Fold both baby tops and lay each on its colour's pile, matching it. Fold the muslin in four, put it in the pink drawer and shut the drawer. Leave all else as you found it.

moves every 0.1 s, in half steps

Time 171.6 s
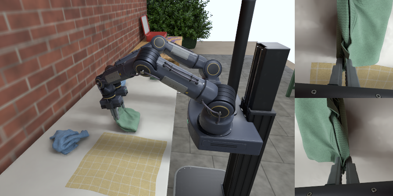C527 R458646504518598497403518516007e515557532 L454646472518598496597482484005e500553431

R528460497501500506500 L526460497501500506500
R528460497501500504500 L526460497501500506500
R528462497501500504500 L526460495501500504500
R528460497501500504500 L524460496503500504500
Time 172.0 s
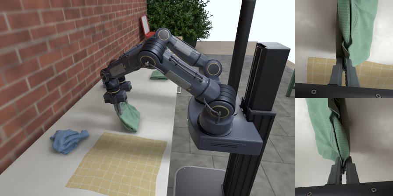C527 R463638503514599497402514517007e521548534 L459638472514599497598486483005e505544428

R528458497501500504500 L526460497503500506500
R528458497501500506500 L526460497501500506500
R528460497 L526460497
R528460499501500504500 L526458497501500504500
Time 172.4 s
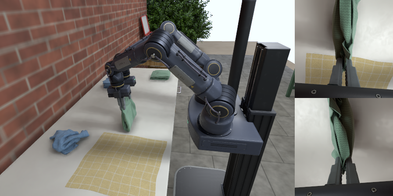C527 R469629502510599498402510517007e527540536 L464629471510599499598489483005e511537425

R526460499501500504500 L524458498501500504500
R526456499501500504500 L524458498501500504500
R524458500501500504500 L524460500501500504500
R527458501501500504500 L525458502501500504500
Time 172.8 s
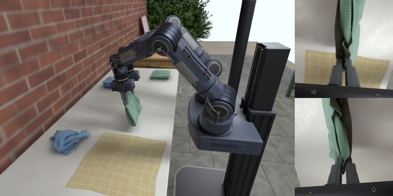C527 R474620502507600499402507517007e534533538 L469621471507600499598493483005e517531422

R529460503501500504500 L529458503499500504500
R531462502501500504500 L531462502499500504500
R533466504501500504500 L533468504501500504500
R538470507501500504500 L536470506501500504500
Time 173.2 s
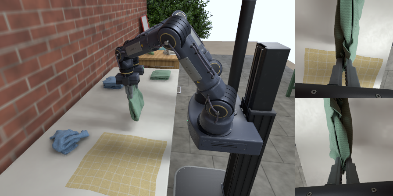C527 R480612503504600499401504517007e542527540 L475613472504600499598496483005e524525419

R539476513503500504500 L539474511501500504500
R540480519503500504500 L540480517501500504500
R536484520 L536484518501500504500
R532488517500500502500 L532488517
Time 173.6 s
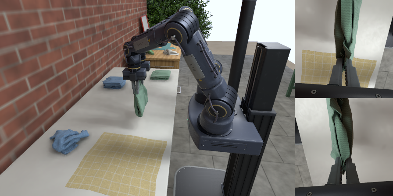C527 R488608507501600500401501517007e551522543 L483608475501600500598499483005e529522419

R523492512 L523492514500500502500
R516494509 L518494509
R509496506 L511496504
L504498501
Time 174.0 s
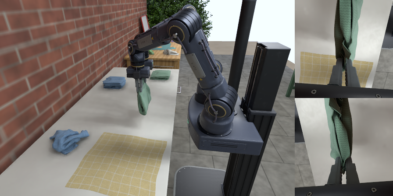C527 R491607509501600500401501517007e555521544 L486607477501600500598500483005e531521419

hold
R502500500500500502500
hold
hold
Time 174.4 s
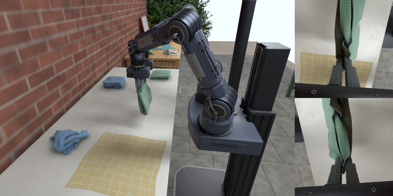C527 R491607509500600500401500517007e556521544 L486607477501600500598499483005e531521419

hold
hold
hold
hold
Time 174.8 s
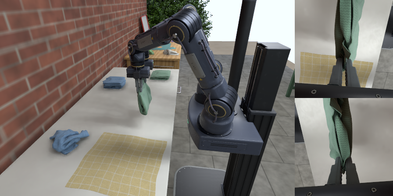C527 R491607509500600500401500517007e556521544 L486607477501600500598499483005e531521419

hold
hold
hold
hold
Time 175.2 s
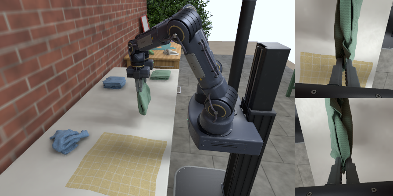C527 R491607509500600500401500517007e556521544 L486607477501600500598499483005e531521419

hold
hold
hold
B500498500
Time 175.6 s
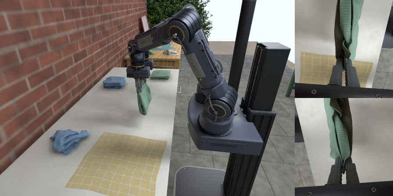C527 R491607509500600500401500517007e556521544 L486607477501600500598499483005e531521419

B500494500
B500487500
B500480500
R503498504 B500473500
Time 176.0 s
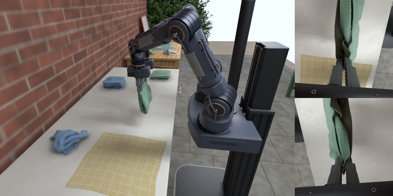C527 R492607513500600500401500517007e556521549 L487607482501600500598499483005e532521424

B500467500
B500461500
B500455500
B500449500
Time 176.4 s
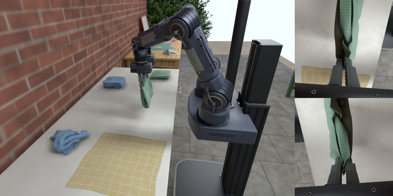C527 R495607529500600500401500517007e559521565 L490607498501600500598499483005e534521440

B500445501
B500440501
B500438500
B500433500
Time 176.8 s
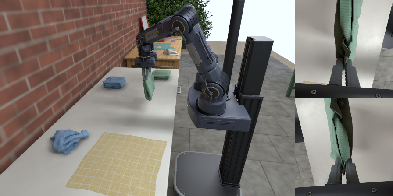C527 R499607554500600500401500517007e563521590 L494607522501600500598499483005e539521464

B500430500
B500428500
B500427500
B500426501
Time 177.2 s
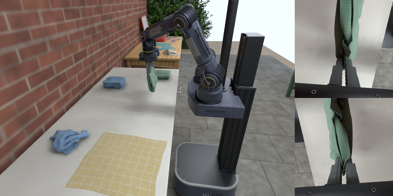C527 R505607584500600500401500517007e569521620 L500607553501600500598499483005e544521494

B500425501
B500426500
B500427500
B500428500
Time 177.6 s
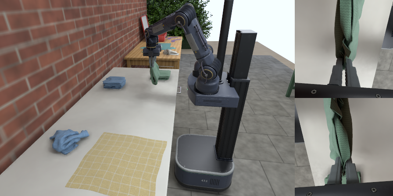C527 R510607615500600500401500516007e574521651 L505607584501600500599499483005e550521526

B500433500
B500436500
B500439500
B500443500
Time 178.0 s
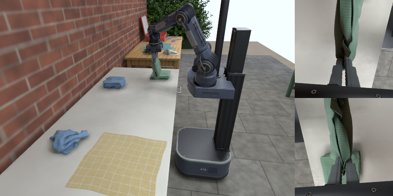C527 R515607643500600500401500516007e579521679 L510607612501600500599499483005e554521553

B500448500
B500453501
B500459501
B500464500
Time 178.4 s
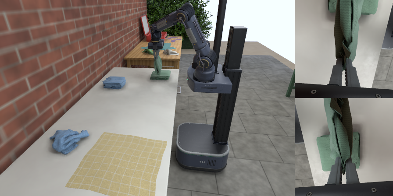C527 R518607663500600500401500516007e582521699 L513607632501600500599499483005e558521573

B500470500
B500477500
B500483500
B500491500
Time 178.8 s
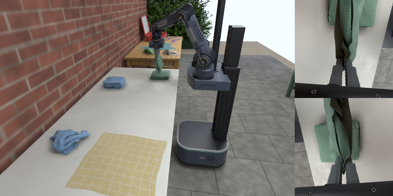C527 R520607674500600500401500516007e584521709 L515607642501600500599499483005e560521584

hold
hold
hold
hold
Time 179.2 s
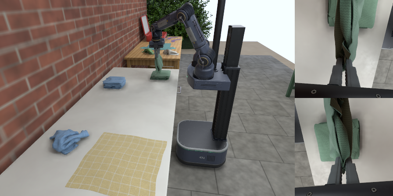C527 R520607674500600500401500516007e584521710 L515607642501600500599499483005e560521584

hold
R509498504 L509500504
R518500509 L516500509
R526502518 L526500518
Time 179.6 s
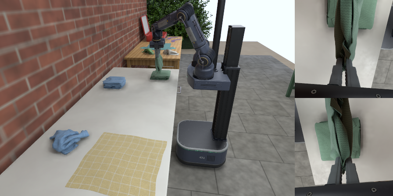C527 R521607675500600500401500516007e586520710 L516608643501600500599499483005e560521585

R529502523 L531502523
R533504525 L533504523
R533506523 L533506523
R533508523 L533508523
